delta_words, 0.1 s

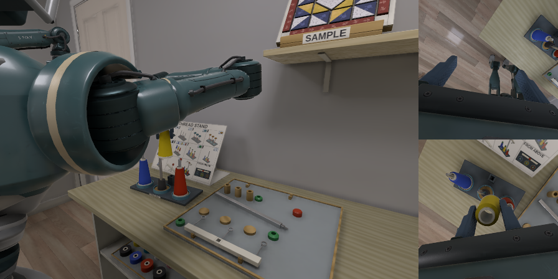R -174 154 768, -7 92 37, 99 1 17, 42. L -581 -14 850, 0 100 0, 98 0 -20, 110. Base. Camera 1217, 0 22 98, 100 1 0

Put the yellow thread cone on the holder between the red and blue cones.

R left 20 down 1 away 22 tipright 1 close 6 L right 0
